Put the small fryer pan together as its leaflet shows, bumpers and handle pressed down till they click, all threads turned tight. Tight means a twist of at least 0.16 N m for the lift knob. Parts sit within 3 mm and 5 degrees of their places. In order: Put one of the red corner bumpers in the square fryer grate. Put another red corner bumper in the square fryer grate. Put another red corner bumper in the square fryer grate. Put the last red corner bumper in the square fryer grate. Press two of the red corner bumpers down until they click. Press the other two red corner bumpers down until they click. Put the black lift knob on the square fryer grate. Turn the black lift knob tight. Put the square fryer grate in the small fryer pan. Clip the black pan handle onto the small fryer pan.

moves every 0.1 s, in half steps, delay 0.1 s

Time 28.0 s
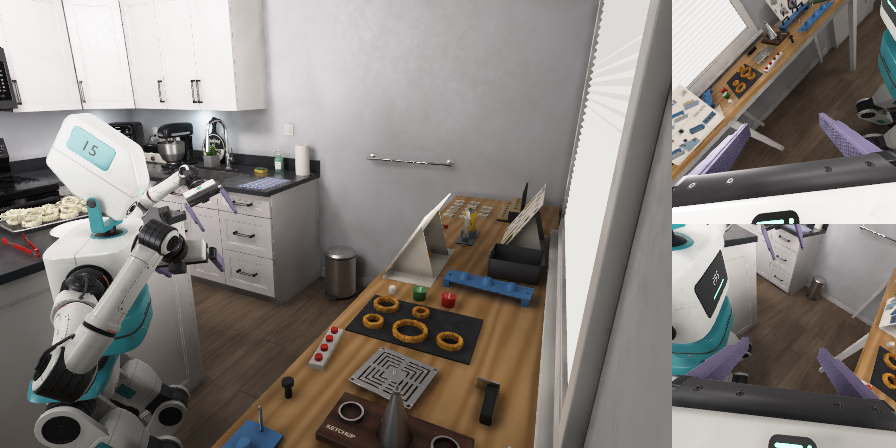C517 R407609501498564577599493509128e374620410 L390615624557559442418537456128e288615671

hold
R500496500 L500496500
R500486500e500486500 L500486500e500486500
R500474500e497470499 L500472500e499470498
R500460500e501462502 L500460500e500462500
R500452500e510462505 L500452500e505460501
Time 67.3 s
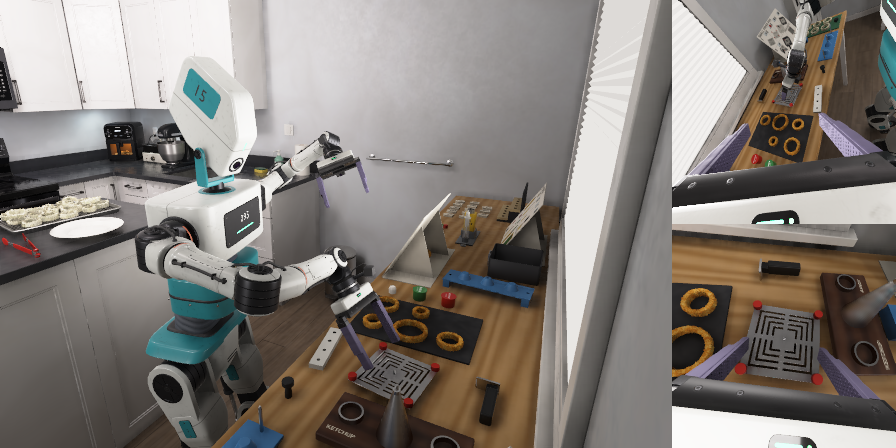C517 R528655472548581465441500419128e462588430 L510580574522559422407537502128e444580665

R480514514
R492508507
hold
hold
hold
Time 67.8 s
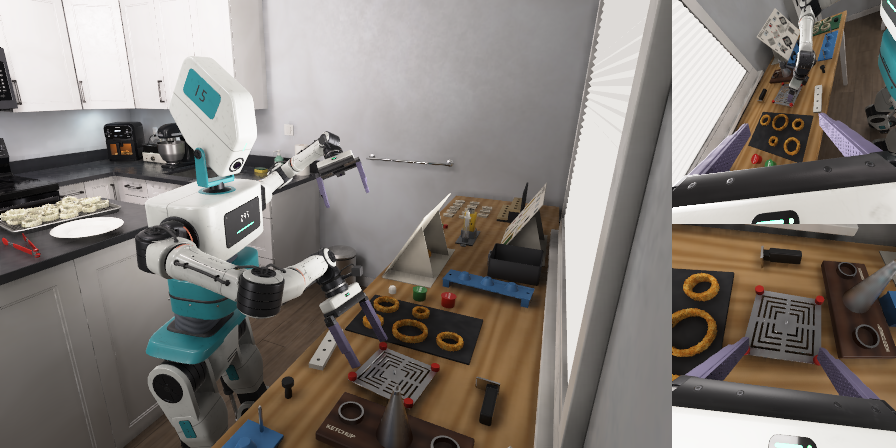C517 R523658476547581465441499419128e462590432 L510580574522559422407537502128e444580665

R500506500
R502512499500502500500
R502520499
R500526500
R499528498501500497500
R499534498500500500500
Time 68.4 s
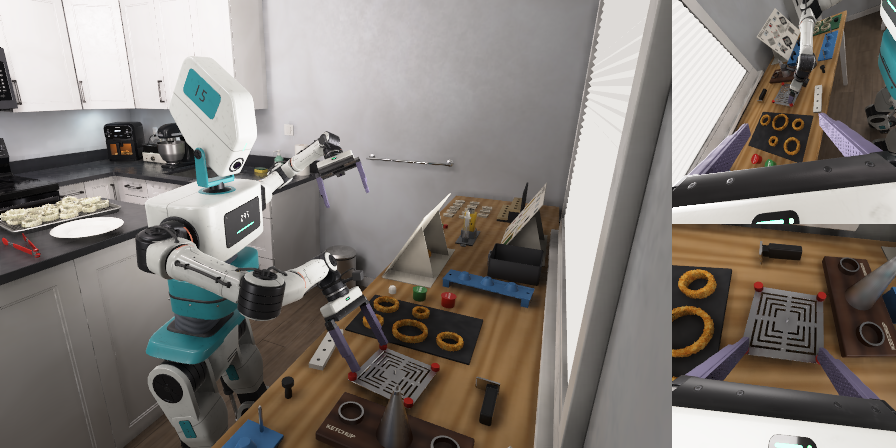C517 R523661476547581464440500420128e463592432 L510580574522559422407537502128e444580665

R499540498
R497544499
hold
R499544498
hold
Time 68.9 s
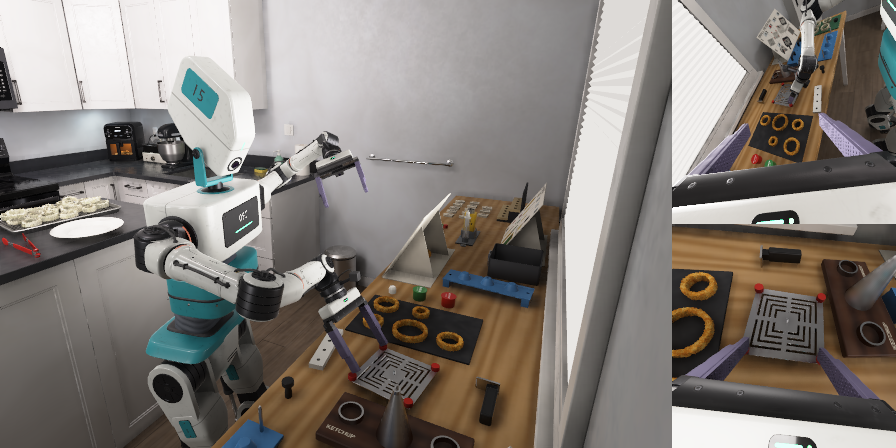C517 R523661476550579463440501420127e463593433 L509580574522559422407537502128e444580665

hold
R499536498
R499524498
R495502496502498508500
R490478495503494510460e492476484
R474464488503488512460e482462466
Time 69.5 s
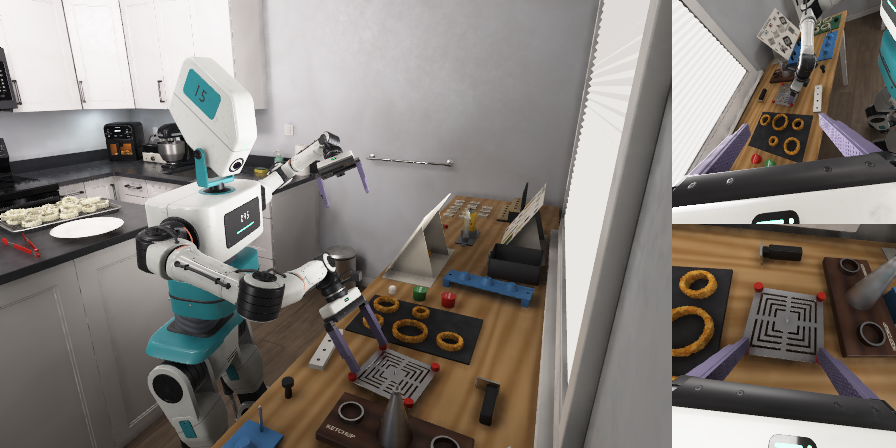C517 R522661476547581465441500419128e462592432 L511580574522559422407537502128e444580665

R459462483504480514460e469464453
R449478477504474519460e458478446 Le498498501
R445490475503472521460e453484444
R440496473504472523463e449482447
R440496473504470523500
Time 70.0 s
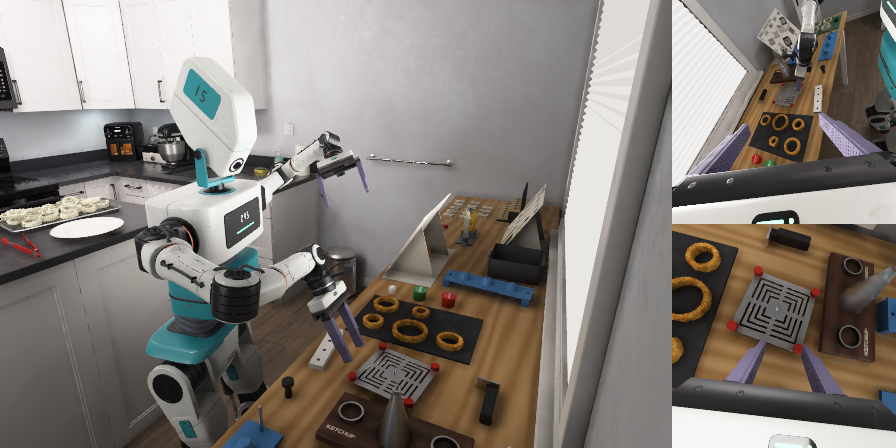C517 R510654470541588477460495408055e453585419 L510580574522559422407537502128e444580664

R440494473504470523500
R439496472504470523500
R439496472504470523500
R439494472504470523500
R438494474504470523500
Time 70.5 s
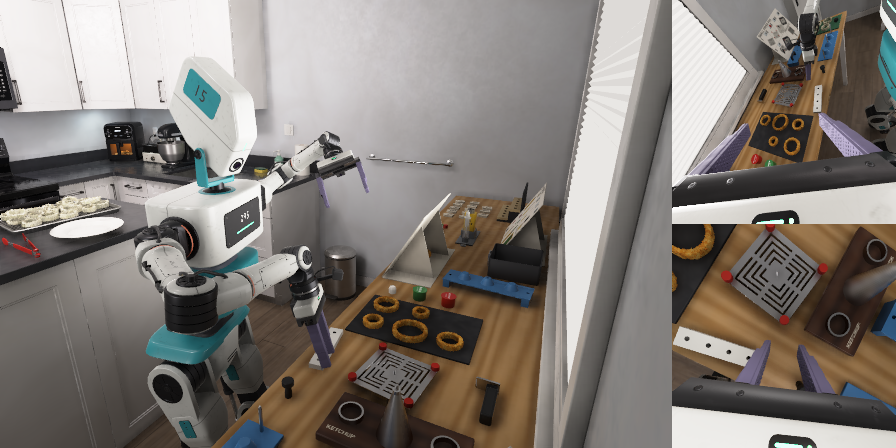C517 R493653462526596491489493401050e438581406 L510580574522559422407537502128e444580664

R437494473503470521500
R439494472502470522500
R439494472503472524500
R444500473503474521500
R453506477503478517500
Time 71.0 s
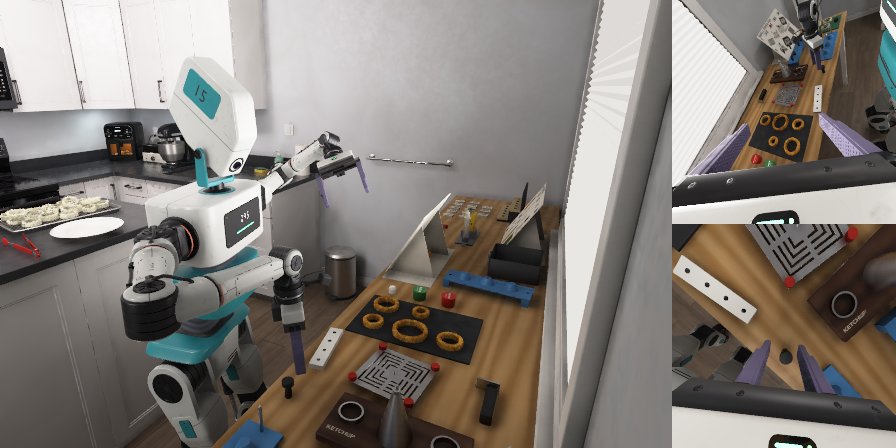C517 R477651455508600498518497402050e424580400 L510580574522559422407537502128e444580665

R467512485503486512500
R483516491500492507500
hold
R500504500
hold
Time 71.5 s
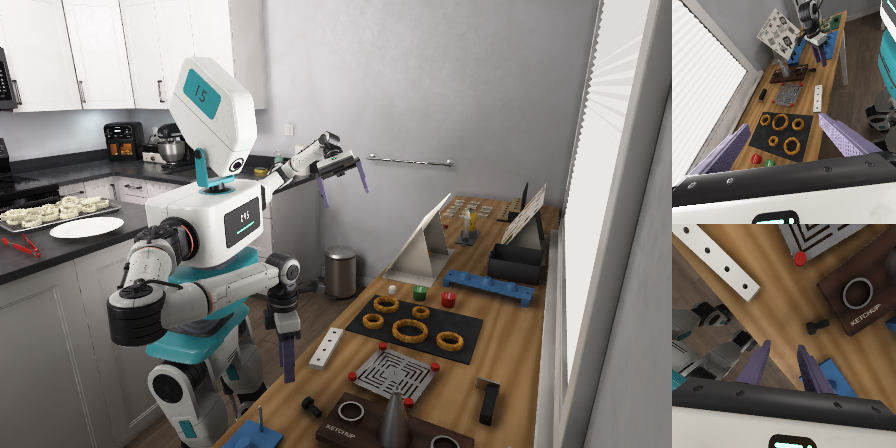C517 R471653452500600500528500404050e419581398 L510580574522559422407537502128e444580665

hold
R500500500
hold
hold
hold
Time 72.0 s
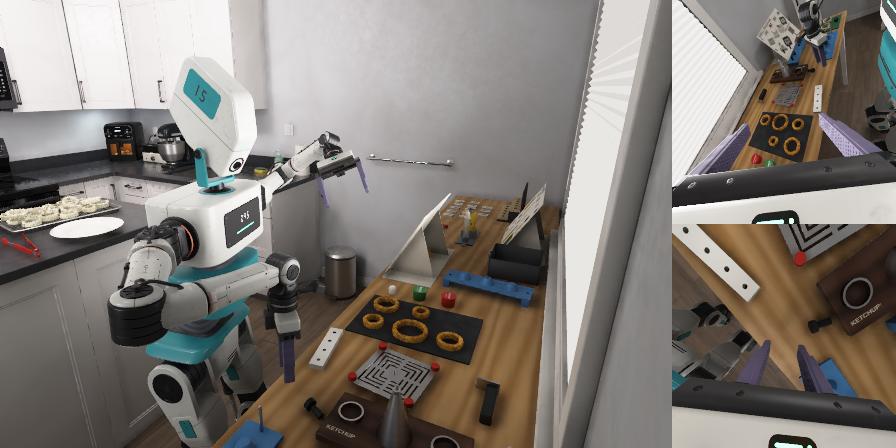C517 R471654452500600500528500404050e419581398 L510580574522559422407537502128e444580664

hold
hold
R497500511
R496500524501502502500
R491500543501504502500
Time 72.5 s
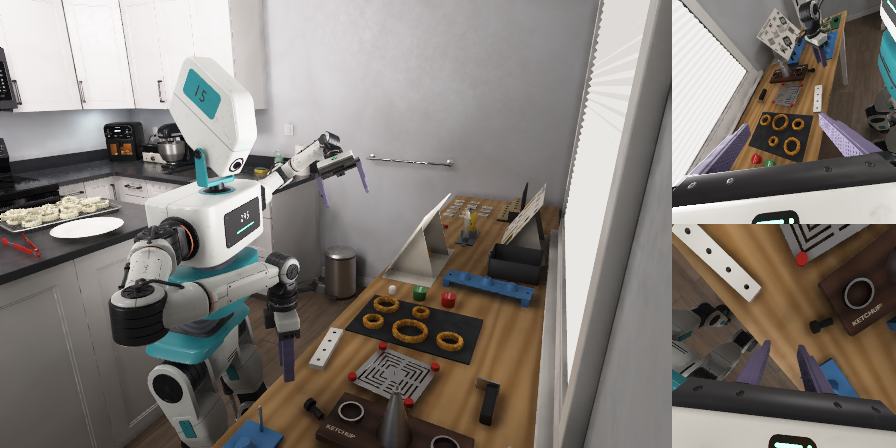C517 R470653453500600500528500404050e419581398 L510580574522559422407537502128e444580664

R487500559502506499500e540494516
R485500568e547492521
R485500565500504500500
R489500551501504502500
R494498532
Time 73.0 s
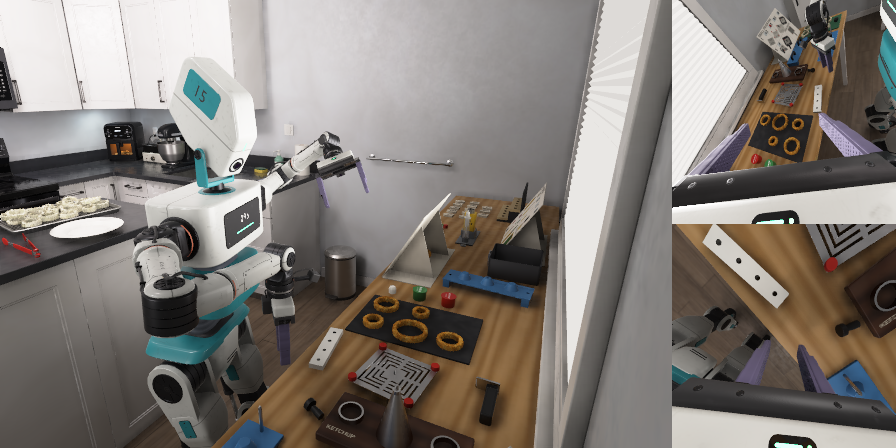C517 R467653469500600500523500403050e430580403 L510580574522559422407537502128e444580665

R495500515
hold
hold
R500500500500502500500
hold
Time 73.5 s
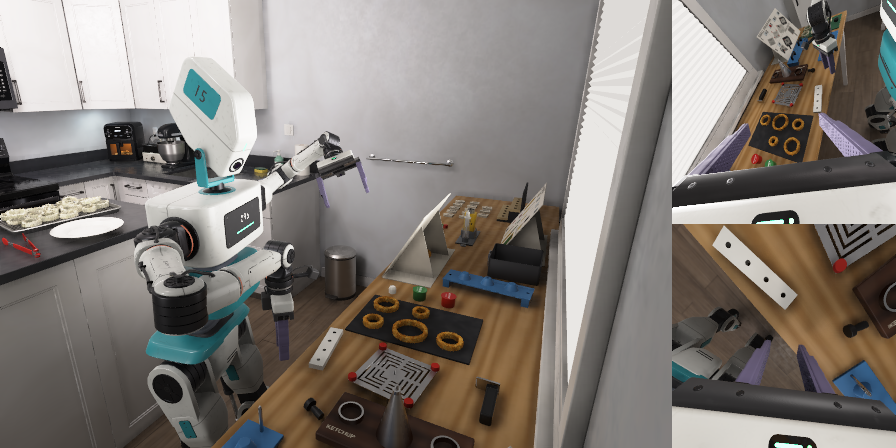C517 R466653472500600501523501403050e434581404 L510580574522559422407537502128e444580664

hold
R502500496498494501500
R503500493496488500500
R504500488492480502500
R505502485489472504500
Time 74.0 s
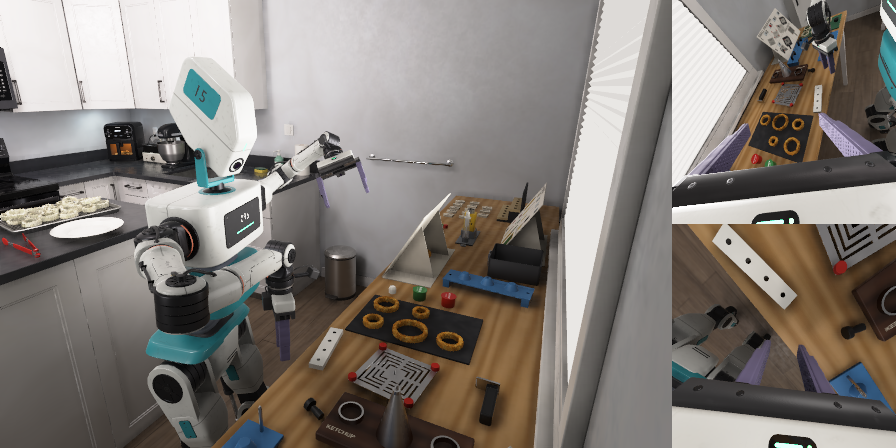C517 R466653471499600498528498404050e434580405 L510580574522559422407537502128e444580664

R508502481486468504500
R508502481486466504500
R506500480486466504500
R506500480486466504500
R508500481486466504500
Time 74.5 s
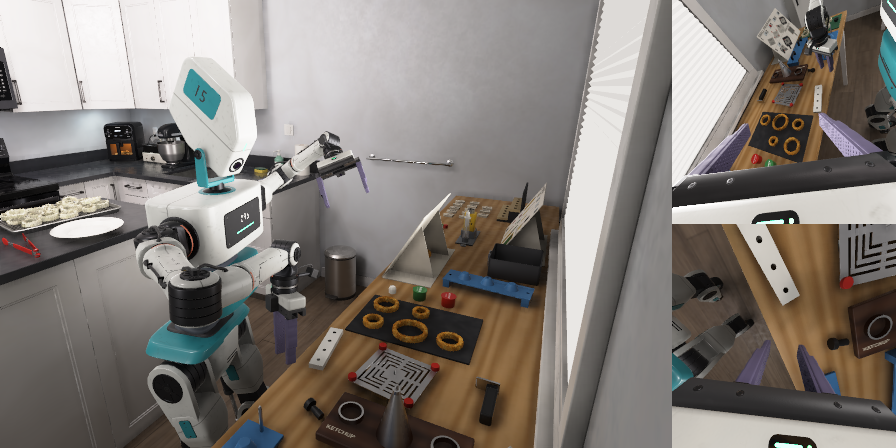C517 R468654467498599486553490416050e439579408 L510580574522559422407537502128e444580664

R509500480487466505500e514486512
R508502481487466505500 Le500498500
R508500481486466504500
R508500481486466504500
R508502481486466504500
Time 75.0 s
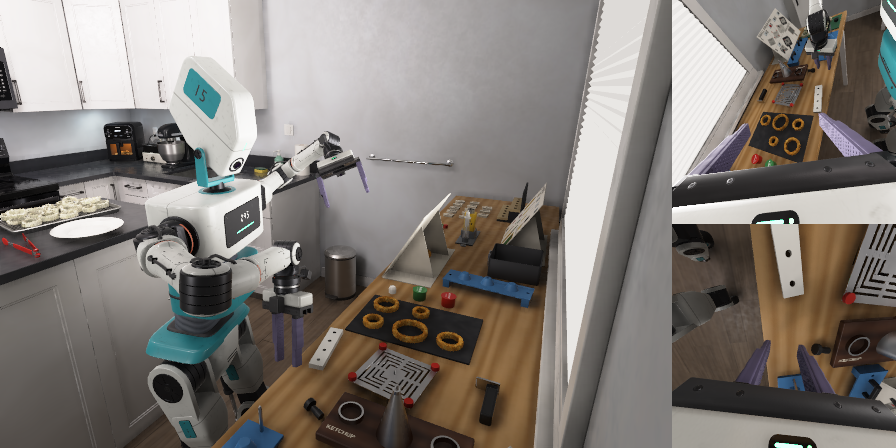C517 R470654461501596472580482443050e443576411 L510580574522559422407537502128e444580664

R510500482486466504500
R510500482486466504500
R510500482487466505500
R510500482487466505500
R510500482486466504500
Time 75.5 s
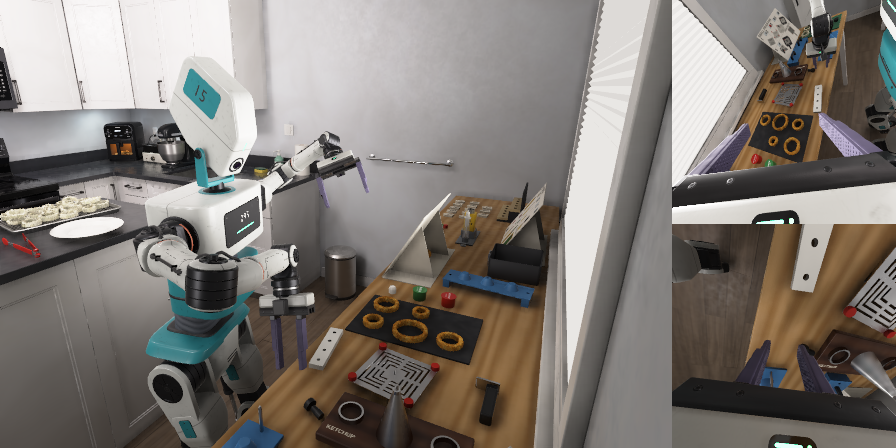C517 R473654456508592461595481474050e445575412 L510580574522559422407537502128e444580665

R510498482486466504500
R510500482486466504500
R510500482486466504500
R510500482486466504500
R511500484486466504500
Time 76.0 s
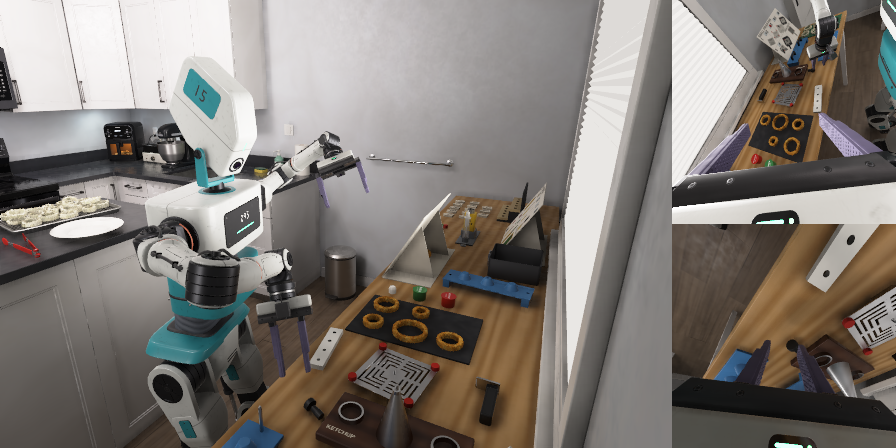C517 R476654451519587454598483508050e446574413 L510580574522559422407537502128e444580665

R511500484487466505500
R511500484487466505500
R510500485486466504500
R510500485486466504500
R512500486486466504500
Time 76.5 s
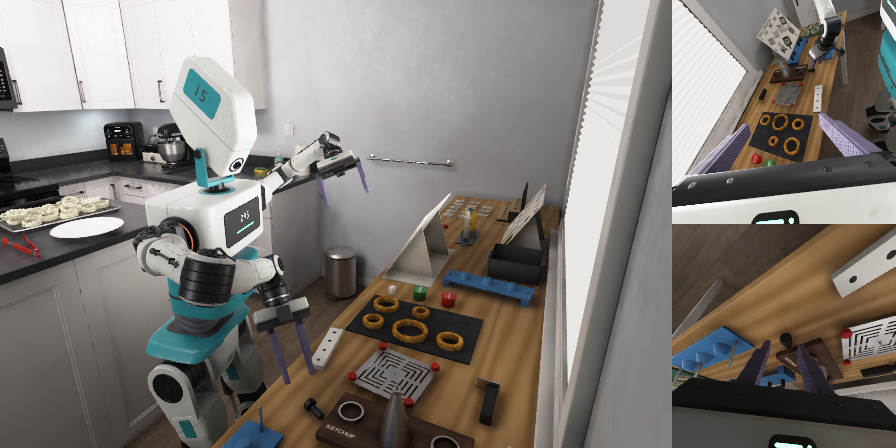C517 R479654447531581451590490542050e444572412 L510580574522559422407537502128e444580665

R512500486486466504500
R509504488489470504500
R507508489490474503500
R505510492492482502500
R502512496497492502500
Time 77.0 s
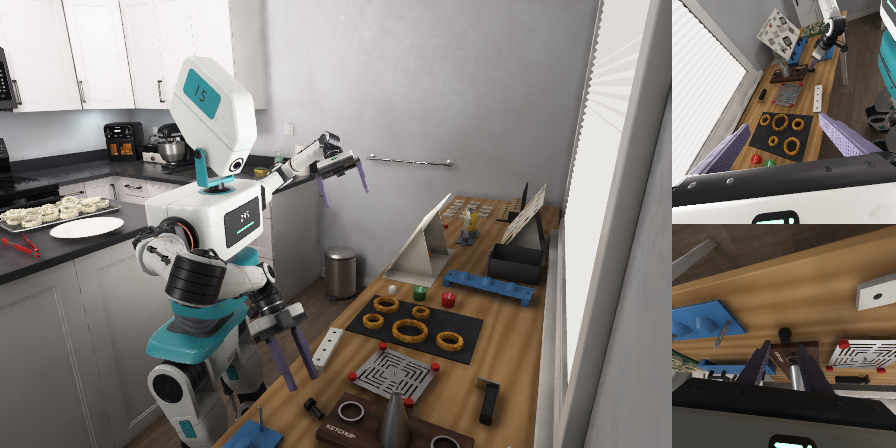C517 R482655443543577453575499566050e440571409 L510580574522559422407537502128e444580665

R502508499498498501500
hold
hold
hold
R502508496
R505518492
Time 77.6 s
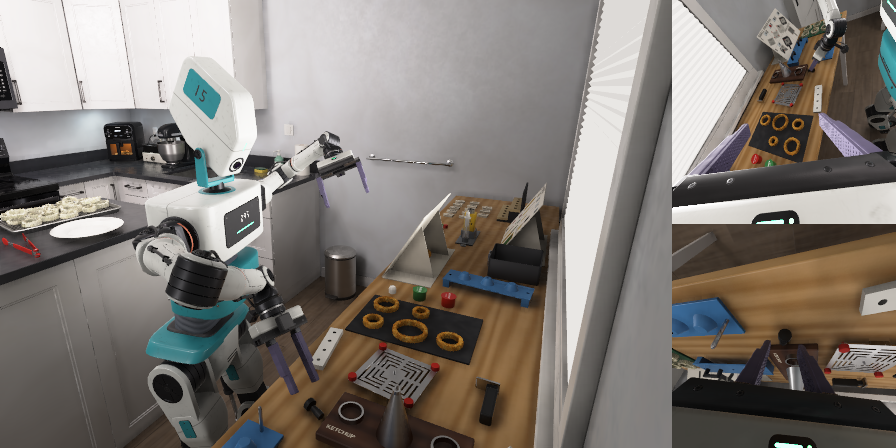C517 R482657443543577452574500567050e440572409 L510580574522559422407537502128e444580665

R507532489
R511540487502500499500
R511536487
R509530488
R508522490
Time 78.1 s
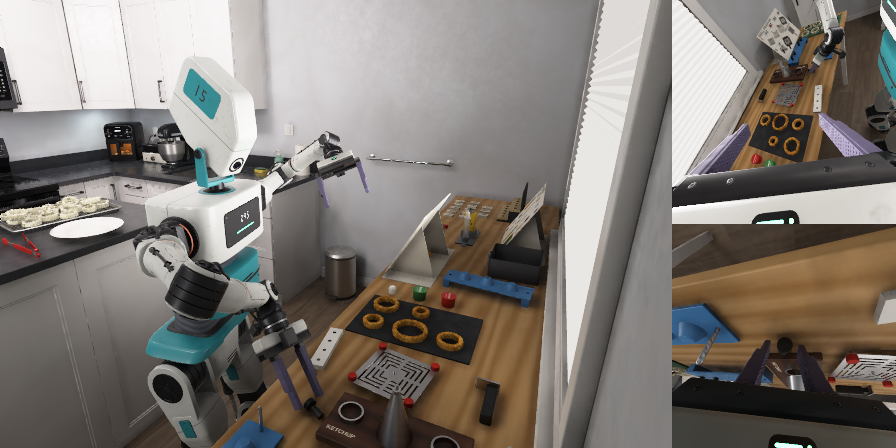C517 R484665440543577453574500567050e440576408 L510580574522559422407537502128e444580665

R506514494
hold
hold
R500500500500500500460
R500500500500500500460
R500500500500500500460
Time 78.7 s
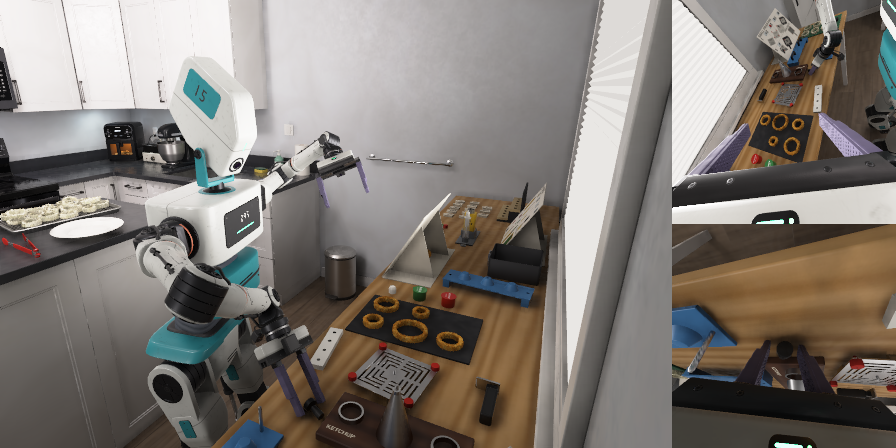C517 R486668439543577453574500567050e440578408 L510580574522559422407537502128e444580665

hold
R500500500500500500467
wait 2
R499492503
R498484504
R494466506
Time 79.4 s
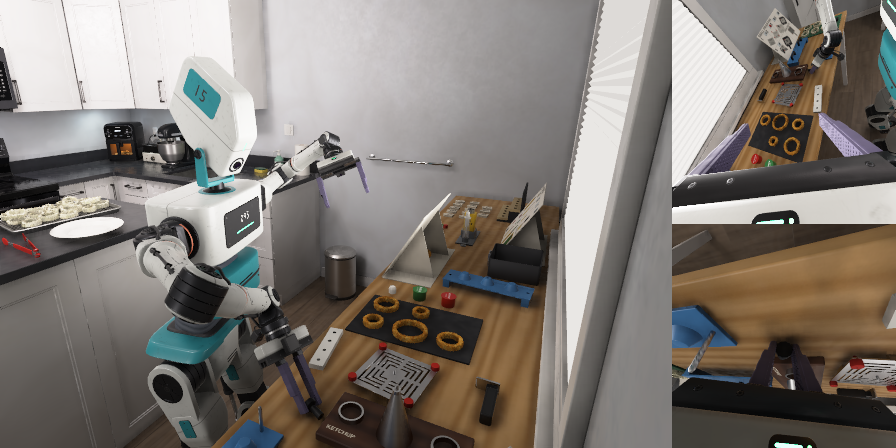C517 R486667439543577453574500567028e440577408 L510580574522559422407537502128e444580665

R493452509
R501450509506506499500
R509458504512512497500
R521472499520518498500
R532482495523524496500
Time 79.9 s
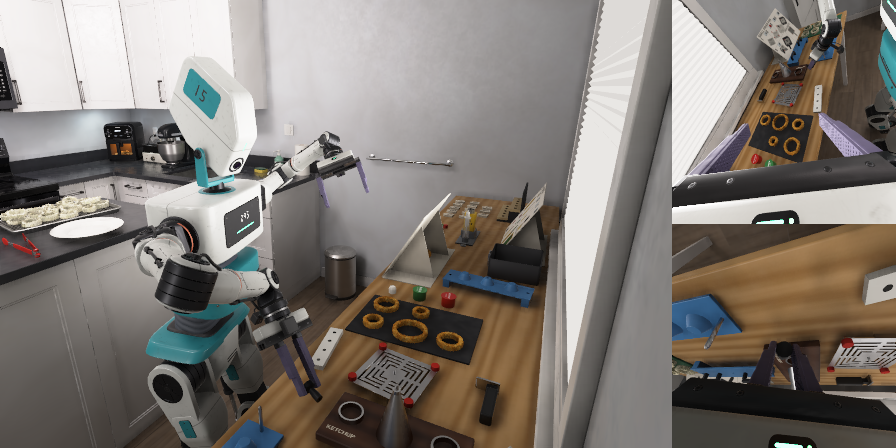C517 R485656441542579455577496564028e436572406 L510580574522559422407537502128e444580665

R536486494525526494500
R536486494526524493500
R537486496527524495500
R537486496527524495500
R537488499526524493500
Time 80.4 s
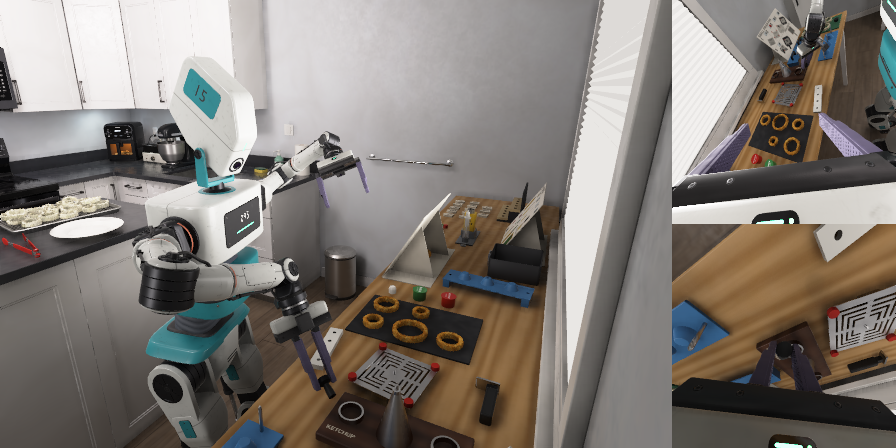C517 R495652439536587465589480542028e430571404 L510580574522559422407537502128e444580665

R534490503526526493500
R535492507526526493500
R534494510526524493500
R532494511527524495500
R534494510527526495500
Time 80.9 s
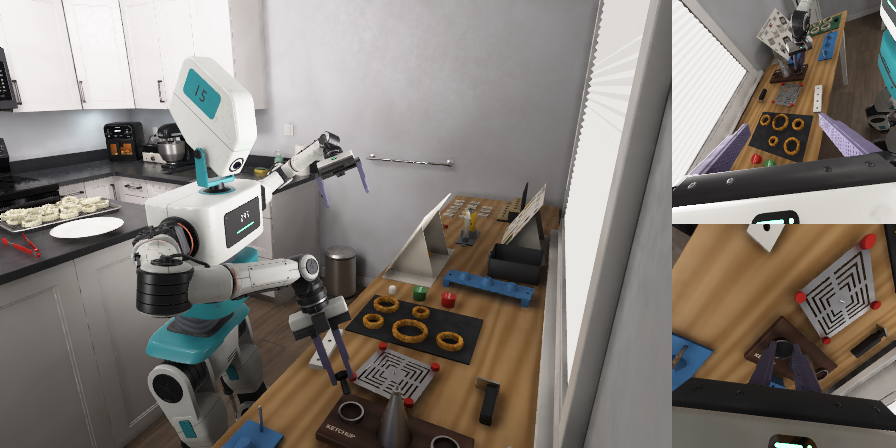C517 R505649441534592480594468513028e429572403 L510580574522559422407537502128e444580665

R534494510525526494500
R533494513525524494500
R533494515526524493500
R533496515526526493500
R532496518526526493500
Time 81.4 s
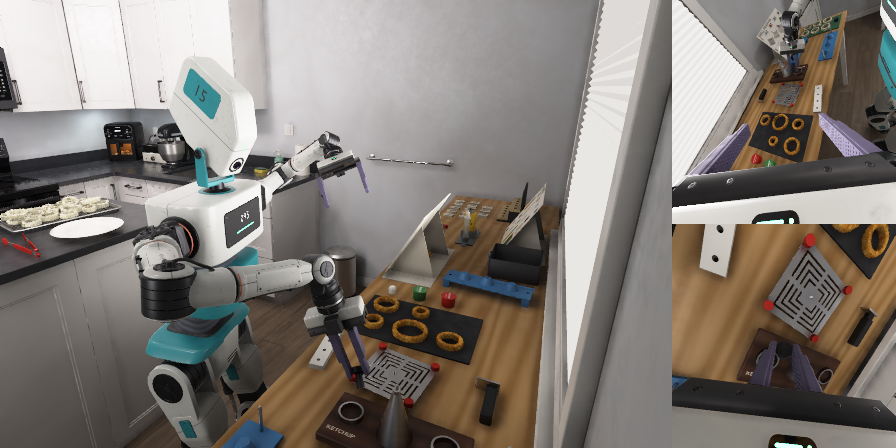C517 R514648444535594495592465482028e430574403 L510580574522559422407537502128e444580665

R531498521527524495500
R531498521527524495500
R531498521526526493500
R531496521526526493500e507504503
R532498523525524494500
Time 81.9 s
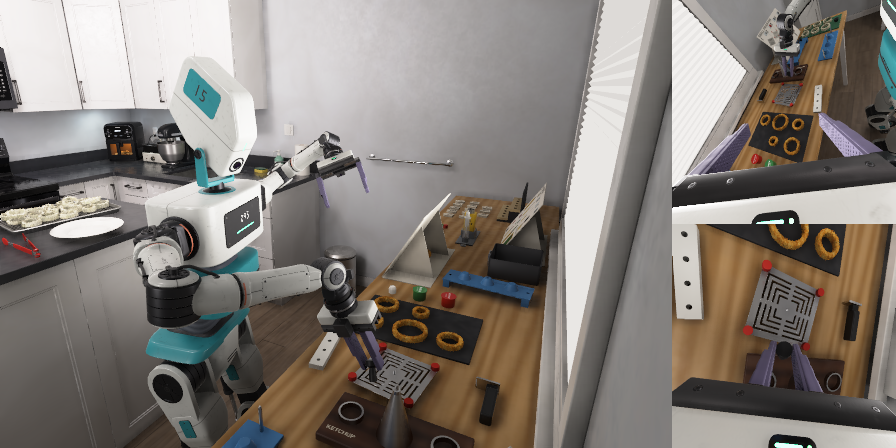C517 R521647449539592509584469454028e432577404 L510580574522559422407537502128e444580665

R532500525526524493500
R527504530527526495500
R528504532527526495500
R528502535526524493500
R528504535526524493500
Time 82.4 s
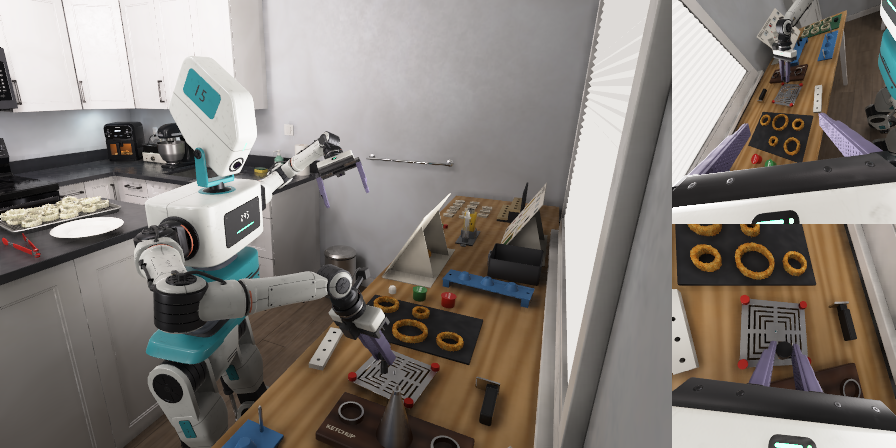C517 R530647457547586522566482427028e434580405 L510580574522559422407537502128e444580665

R527506533525524494500
R525510529523522496500
R522514524520520495500
R514518515512512497500
R504518507506506499500
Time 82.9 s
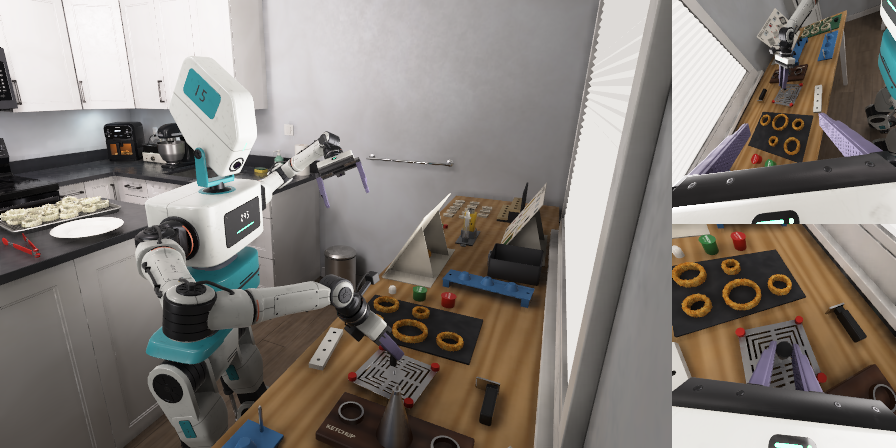C517 R537650465556577529548498413028e437585406 L510580574522559422407537502128e444580665

R501510502
hold
hold
R502502499
R502506499498500501500
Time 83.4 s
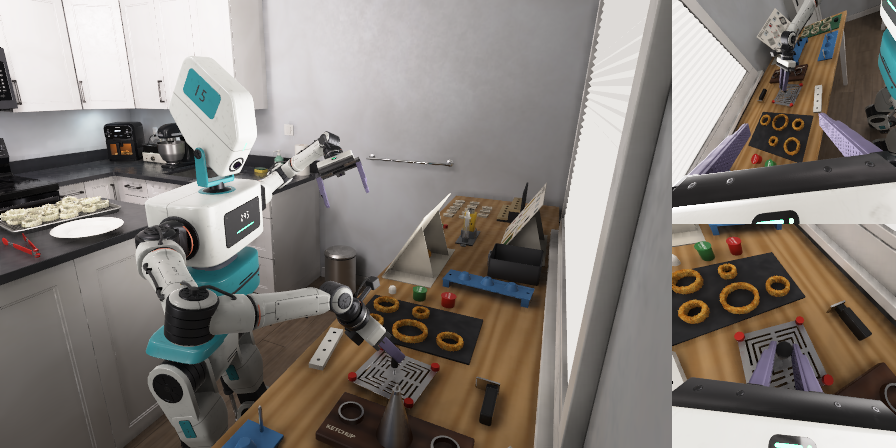C517 R538652466557576530546500411028e437587406 L510580574522559422407537502128e444580665

R501512502
R501518502
R500520500
R500518500
R500514500
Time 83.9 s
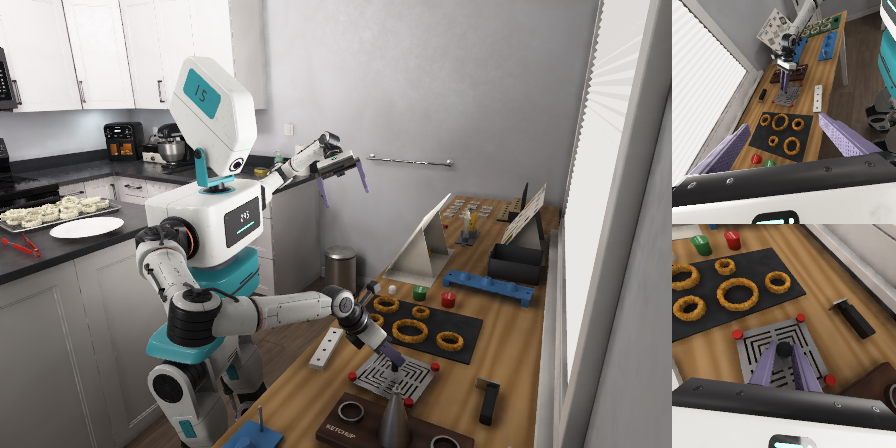C517 R538656467557577529546500411028e438589407 L510580574522559422407537502128e444580665

R500510500
hold
hold
R499500498
R499500498498500501520
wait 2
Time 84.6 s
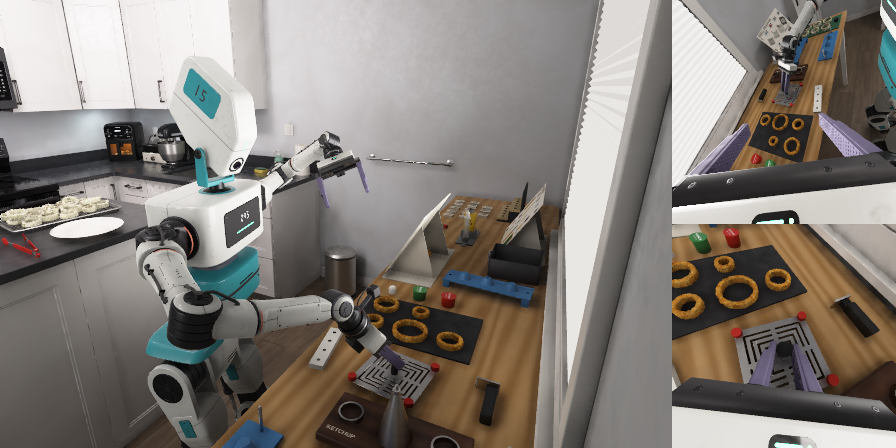C517 R538657466557577530546500411028e438589407 L510580574522559422407537502128e444580665

hold
hold
R501498502
hold
R500500500498498504500
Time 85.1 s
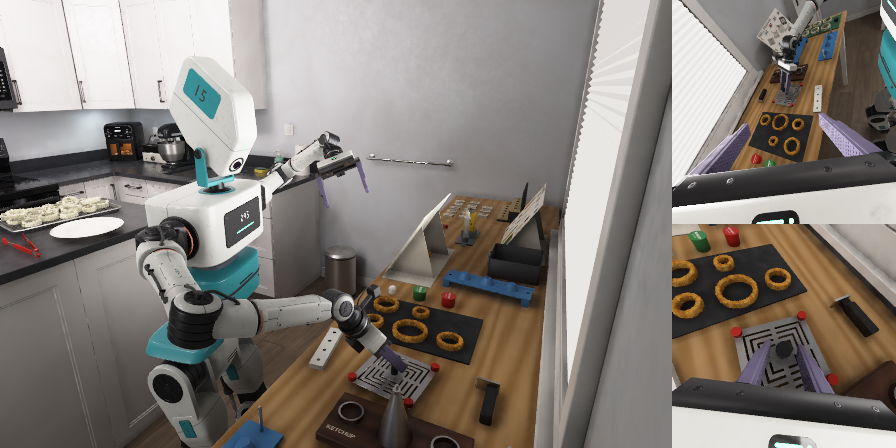C517 R538657466557577529546500411048e438589407 L510580574522559422407537502128e444580665

R500502500495496510500
R500504500490494518500
R499506498487494524500e540476527
R499504498486492527500
R497504499484492528500
